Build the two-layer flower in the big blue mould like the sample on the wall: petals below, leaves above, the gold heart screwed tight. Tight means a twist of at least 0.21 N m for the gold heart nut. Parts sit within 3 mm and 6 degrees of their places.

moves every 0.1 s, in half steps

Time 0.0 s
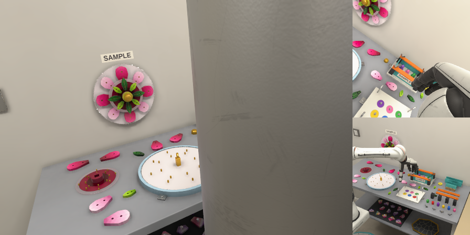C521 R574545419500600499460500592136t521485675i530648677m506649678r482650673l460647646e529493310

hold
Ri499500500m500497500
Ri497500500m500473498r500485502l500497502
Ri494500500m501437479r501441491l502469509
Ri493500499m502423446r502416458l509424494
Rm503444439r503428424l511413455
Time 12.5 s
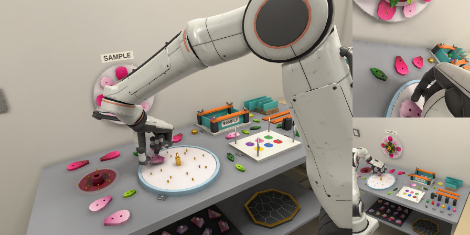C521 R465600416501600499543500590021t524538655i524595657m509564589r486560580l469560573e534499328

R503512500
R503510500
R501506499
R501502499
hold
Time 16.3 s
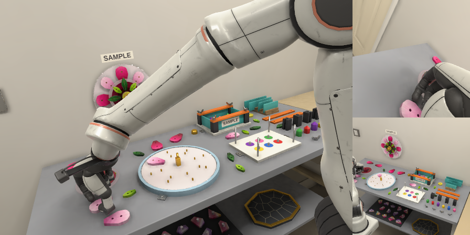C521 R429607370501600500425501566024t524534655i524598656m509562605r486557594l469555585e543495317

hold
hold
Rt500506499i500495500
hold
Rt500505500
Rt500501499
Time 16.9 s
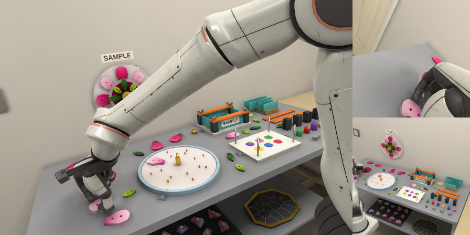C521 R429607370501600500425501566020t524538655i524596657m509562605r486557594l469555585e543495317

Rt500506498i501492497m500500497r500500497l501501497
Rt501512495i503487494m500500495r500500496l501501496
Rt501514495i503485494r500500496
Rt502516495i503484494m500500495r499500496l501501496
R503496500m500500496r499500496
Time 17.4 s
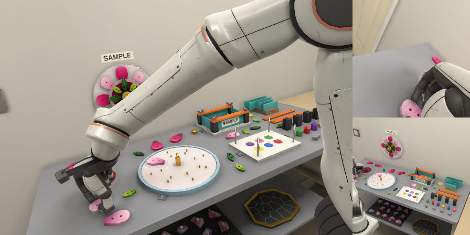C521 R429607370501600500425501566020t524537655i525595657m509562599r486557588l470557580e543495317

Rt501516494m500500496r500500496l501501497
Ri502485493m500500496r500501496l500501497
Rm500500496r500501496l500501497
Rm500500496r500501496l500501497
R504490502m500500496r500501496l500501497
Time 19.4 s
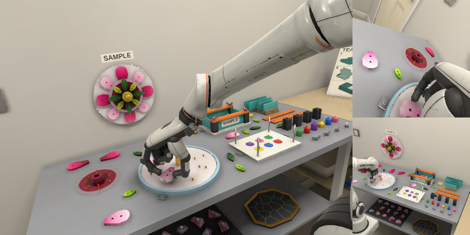C521 R479598386500600500407500536020t524537655i524595657m509564589r486561579l469559572e567493301

hold
hold
hold
R500504500500498500500
R500510500500496500500
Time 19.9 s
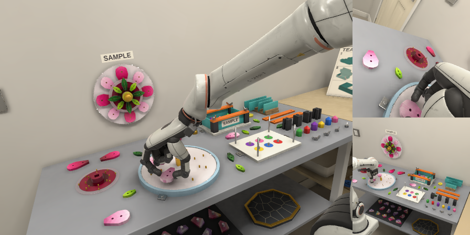C521 R479599386501600500406501535020t524537655i524595657m509564589r486561579l469559572e567493301

R501514499
R503512500
R503512500
R500510500
R500506500
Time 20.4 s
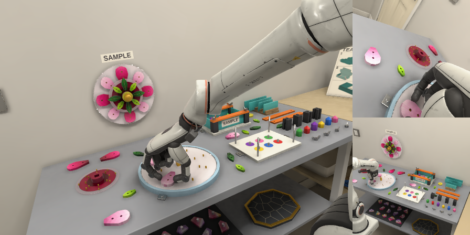C521 R479602386501600500406501535020t524537655i524595657m509564589r486561579l469559572e565493303

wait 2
Rt500508497i501492497
R501498499t499500500i500499500
Rt500499500i500501500
R500494500t500498500i500502500
R495484494500504500500t500497500i500503500
R488476487500512500500t500498500i500503500m500499504r500499502l500499502
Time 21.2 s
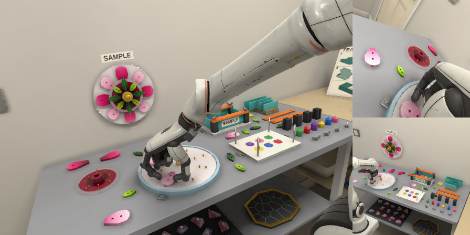C521 R478601385501600500407501536023t524536655i524596657m509564589r486561579l469559572e566493302

R481478479500518500500m500498509r500500505l501496504
R475484475500524500500m500498512r500499507l500498506
R473488473500526500500t500501499m500499510r500495507l502497506
R473488473500526500500i500500499m500500507r500496506l501499508
R473492473500526500500m500501504r500498505
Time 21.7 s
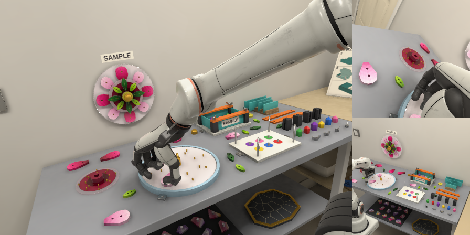C521 R472597379502600500417502555023t524535655i524598657m509561603r486557589l470555580e572494299

R473496473500526500500r500500503
R473498473501526501500r500500503
R473496476501524501500m500500501
R470498473500528500500r500500502
R468502470499532501500
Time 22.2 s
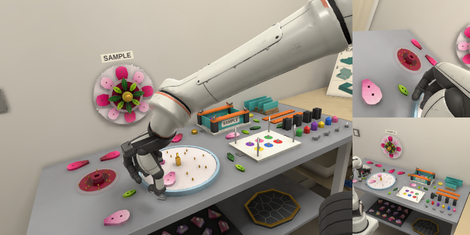C521 R464596371502600500433501574023t524535654i524598656m509562605r486557593l470555584e573494303

R466504468499532501500
R464508465500534500500
R457512458500542500500
R454516455500544500500
R464522465500532500500
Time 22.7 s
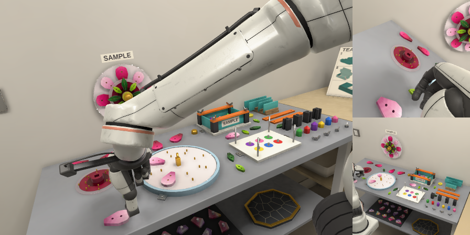C521 R453599361501600500464500593023t524535654i524598656m509562605r486557594l470555584e562493310

R479522479500518500500
R492512491
hold
hold
R501512501
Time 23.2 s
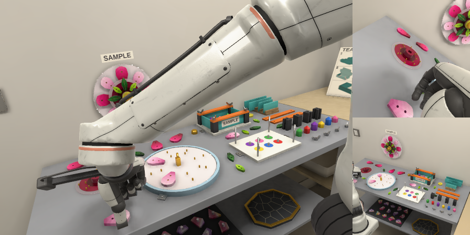C521 R450602358501600501472500596023t524535654i524598656m509562605r486557594l470555584e556493311

R501522501
R503522500
R503514500
hold
hold
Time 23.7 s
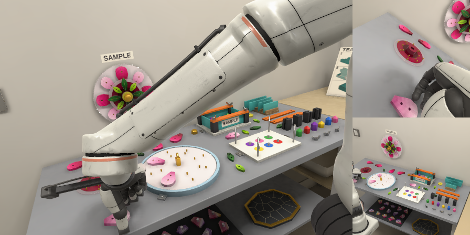C521 R450607358501600500472500596023t524535654i524598656m509562605r486557594l470555584e554493311

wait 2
Rt500503500i500498500
Rt500505500i500495500
hold
Ri500495500
Rt500497500i500499500
Rt500503499i501495498m500500498r500501498l500500499
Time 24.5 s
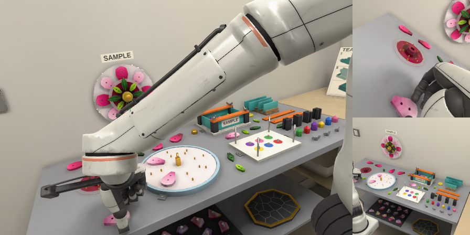C521 R450606358501600500472500596018t524539655i524594657m509562605r486557594l470555584e554493311

R503500500t501509497i502490496m500499495r500500496l501500496
Rt502515495i503485494r500500496l501501496
Rm500500495r500500496l501501496
Rt501516495m500500495r500500496l501501496
R501498501r500500496
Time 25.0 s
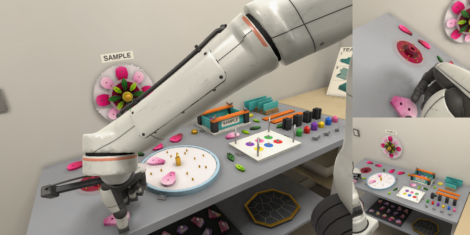C521 R450606358501600500472500596018t524538655i525593656m509561598r486557588l470556579e554493311

Rm500500496r500501496l500501497
Rm500500496r499501496l500501497
R503498500
Rt502515494m500501496r499501496l500501497
R503496500
